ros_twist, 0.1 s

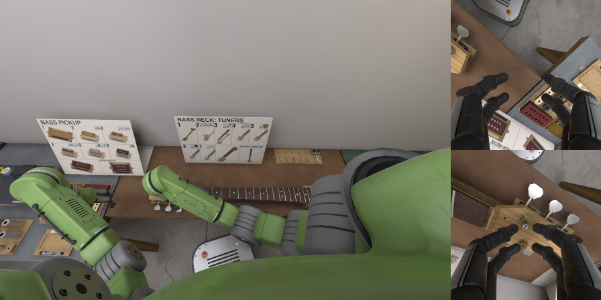R 390 136 80, 20 5 -98, -25 97 0, 21, tips 18 -19 147, 18 18 146, -18 17 146, -18 -17 146. L 385 411 134, 0 0 -100, -39 92 0, 55, tips 19 36 147, 18 -36 147, -18 -36 147, -18 35 147. Base. Head -16 57. Camera 99 -18 798, 52 -15 -84, -28 -96 0

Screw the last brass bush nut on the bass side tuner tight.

right_twist: {linear: {x: -0.021, y: 0.029, z: -0.001}, angular: {x: 0.00, y: 0.01, z: 2.13}}
right_gripper: {position: 0.023}
right_thumb: {thumb_x: 0.000, thumb_y: 0.000, thumb_z: 0.000}
right_index: {index_x: 0.000, index_y: 0.000, index_z: 0.000}
right_middle: {middle_x: 0.000, middle_y: 0.011, middle_z: 0.000}
right_ring: {ring_x: 0.000, ring_y: 0.000, ring_z: 0.000}
left_twist: {linear: {x: 0.000, y: 0.000, z: 0.000}, angular: {x: 0.00, y: 0.00, z: 0.00}}
left_gripper: {position: 0.055}
left_thumb: {thumb_x: 0.000, thumb_y: 0.000, thumb_z: 0.000}
left_index: {index_x: 0.000, index_y: 0.000, index_z: 0.000}
left_middle: {middle_x: 0.000, middle_y: 0.000, middle_z: 0.000}
left_ring: {ring_x: 0.000, ring_y: 0.000, ring_z: 0.000}
cmd_vel: {linear: {x: 0.000, y: 0.000}, angular: {z: 0.00}}
head: {pan: 0.00, tilt: 0.00}
